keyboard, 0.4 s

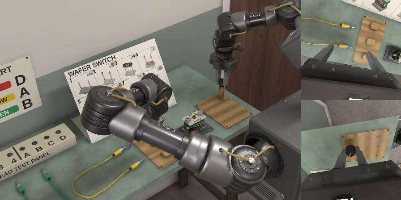R 249 1018 1472, -1 100 0, 65 1 -76, 28. L -88 991 1096, -25 91 32, 79 0 61, 100. Base. Camera 1120, -3 60 80, 100 6 0

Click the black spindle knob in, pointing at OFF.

R> a13 r62 s19 e3 x28
